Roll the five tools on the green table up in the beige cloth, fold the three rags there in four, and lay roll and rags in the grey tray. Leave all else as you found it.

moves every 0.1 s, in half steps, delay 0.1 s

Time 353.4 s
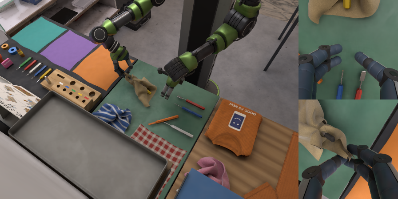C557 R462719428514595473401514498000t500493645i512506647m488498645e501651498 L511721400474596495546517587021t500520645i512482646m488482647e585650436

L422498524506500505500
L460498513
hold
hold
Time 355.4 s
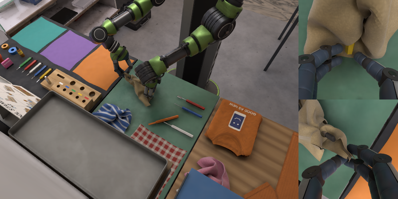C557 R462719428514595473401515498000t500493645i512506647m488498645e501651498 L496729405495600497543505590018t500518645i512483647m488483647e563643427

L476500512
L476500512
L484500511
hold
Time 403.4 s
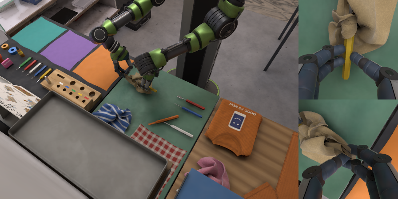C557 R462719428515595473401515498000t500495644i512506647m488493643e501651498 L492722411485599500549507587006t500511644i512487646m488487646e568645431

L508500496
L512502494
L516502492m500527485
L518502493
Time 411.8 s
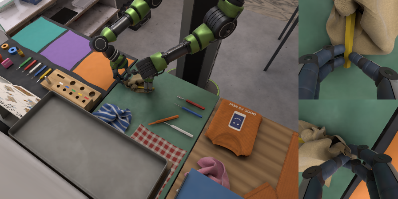C557 R459727423509597479400509500000t500495644i512506647m488493643e497651493 L493729413497600499514502599005t500509643i512487647m488488646e567645430

Rt500526483 Lt500494499i500510497m500507498
Rt500525484 Lt500500501i500506498m500503499
hold
R500500500 Li500505499
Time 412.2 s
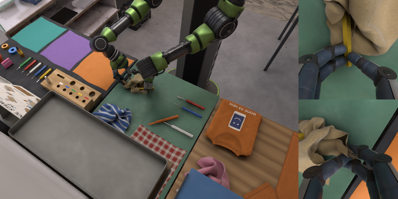C557 R460726423509597479400509500000t500497642i512506647m488493642e497651493 L493728413497600499514502599001t500508643i512489646m488490645e567645430

hold
hold
hold
hold
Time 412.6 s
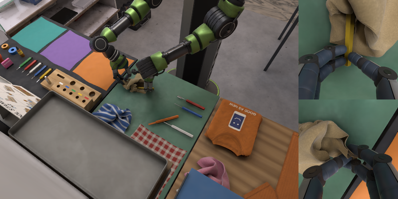C557 R460727423509597479400509500000t500498642i512506647m488493642e496651493 L493728413497600499515502599002t500508643i512489646m488490646e567645430

hold
hold
hold
hold
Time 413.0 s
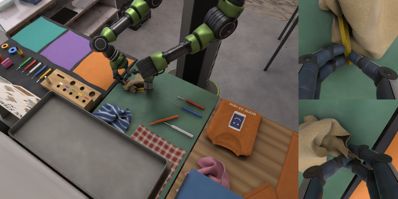C557 R460727423509597479400509500000t500498642i512507647m488493642e496651493 L493728413497600499514502599003t500509644i512486647m488491645e567645431

hold
hold
hold
hold
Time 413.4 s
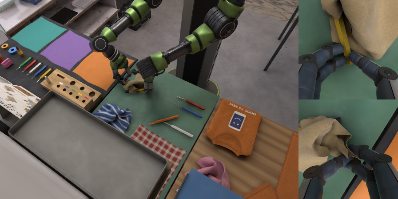C557 R459726423509597479400509500000t500498642i512507648m488493642e496651493 L493728413497600499514502599004t500509644i512485647m488491645e567645430

Rt500523485
hold
hold
hold
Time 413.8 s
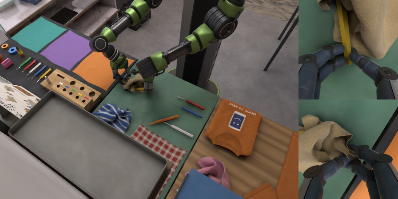C557 R460727423509597479400509500000t500499642i512507648m488493642e496651493 L493729413497600499514502599005t500510644i512486647m488490646e567645430

hold
hold
hold
hold
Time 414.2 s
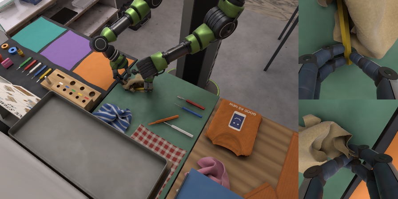C557 R460727423509597479400509500000t500499642i512507648m488493642e496651493 L493729413497600498514502599005t500510644i512486647m488490646e567645430

hold
hold
hold
hold
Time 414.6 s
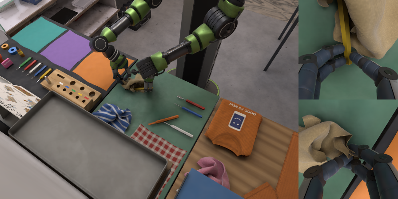C557 R460726423509597479400509500000t500499642i512507648m488493642e496651493 L493729413497600498514502599006t500511645i512486647m488490646e567645430

hold
hold
hold
hold
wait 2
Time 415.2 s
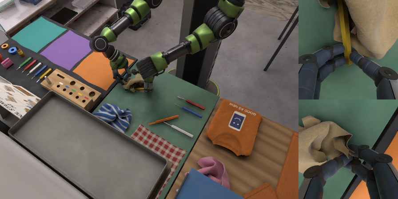C557 R460726423509597479400509500000t500499642i512507648m488493642e496651493 L493729413497600499514502599006t500511645i512486647m488490645e567645430

hold
hold
hold
hold
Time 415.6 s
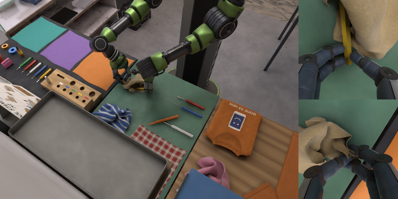C557 R460726423509597479400509500000t500499642i512507648m488493642e496651493 L494729413497600499514502599006t500511645i512486647m488490646e567645430

hold
hold
hold
hold
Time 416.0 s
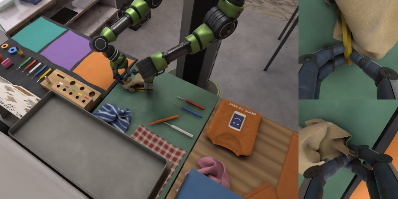C557 R460726423509597479400509500000t500499642i512507648m488493642e496651493 L494729413497600499514502599006t500511645i512486647m488490646e567645430

hold
hold
hold
hold
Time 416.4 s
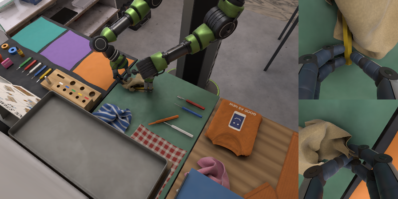C557 R459727423509597479400509500000t500499642i512507648m488493642e496651493 L494729413497600499514502599007t500512645i512486647m488489646e567645430

hold
hold
Lt500494498m500504499
Lt500493497i500508497m500505498
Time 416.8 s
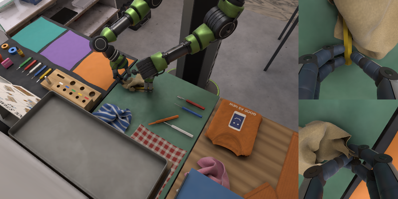C557 R459726423509597479400509500000t500499642i512507648m488493642e496651493 L494729413497600499514502599007t500512645i512486647m488489646e567645430

hold
R498498496 Lt500491497i500509497m500507498
R493498492500500503500
R490498487 Lt500490496i500510496m500508497
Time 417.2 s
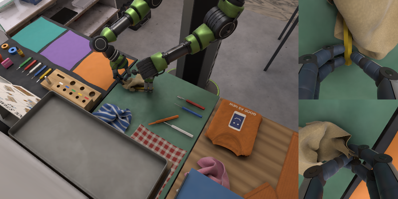C557 R459726422509597479400509500000t500499642i512507648m488493642e496651492 L494729413497600499514502599007t500512645i512486647m488488646e567645430

R488498486499500504500
R488498486 Lt500488495i500512496m500509497
R488498486
R488498486499502502500 Lt500486495i500513496m500510497
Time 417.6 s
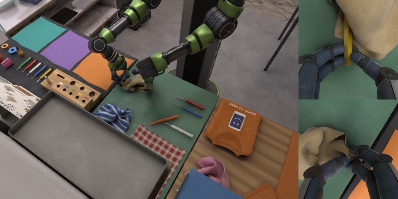C557 R457726420507598479400507500000t500499642i512507648m488493642e494651490 L494729413497600499514502599007t500512645i512486647m488488646e567645430

R488498486499502504500 Lt500486494i500514495m500511496
R490498487
R490496487 Lt500485493i500515494m500513495
R488496486499500502500
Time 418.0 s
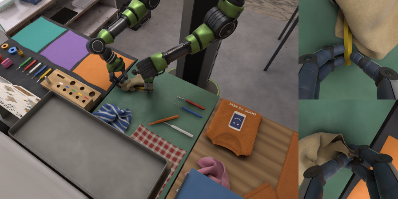C557 R455726417505598479400505501000t500499642i512507648m488493642e493651489 L494729413497600499514502599007t500511645i512486647m488488646e567645430

R488498486 Lt500483492i500517493
R492498491499500502500 Lt500482492m500514494
hold
Lt500481491i500518493m500516494
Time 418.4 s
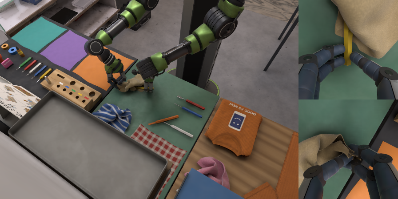C557 R453726415504597478400505501000t500499642i512507648m488493642e491650487 L494729413497600499514502599006t500511644i512487647m488488646e567645431

L503508502
Lt500480490i500519492m500517493
Lt500479489i500520491m500518492
hold
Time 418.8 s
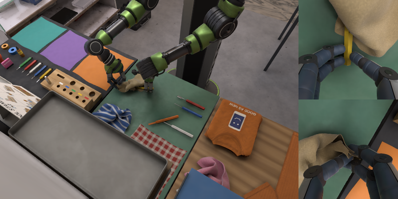C557 R453726415504597478400504501000t500499642i512507648m488493642e491650487 L494729413497600499514502599006t500511644i512487647m488488646e567645430

Lt500478489i500521491m500519492
Lt500477488i500522490m500520491
hold
Lt500476487i500523490
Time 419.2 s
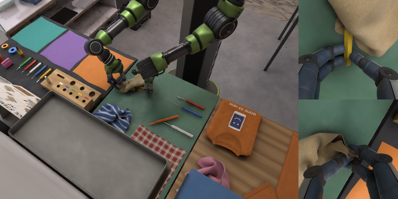C557 R453726415504597478400505501000t500499642i512507648m488493642e491650487 L494729413497600499514502599006t500510644i512487647m488488646e567645430

R494500501 Lt500475486i500523489m500521490
R490500500
R484500501 Lt500474485i500525488m500523489
R484498501
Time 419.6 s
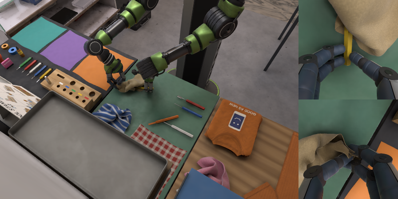C557 R452726415504597478400505501000t500499642i512507648m488493642e490650487 L494729413497600499514502599005t500510644i512487647m488488646e567645430

R483498502
R484498501
Lt500479489i500522490m500519491
Lt500482492i500519492m500517493
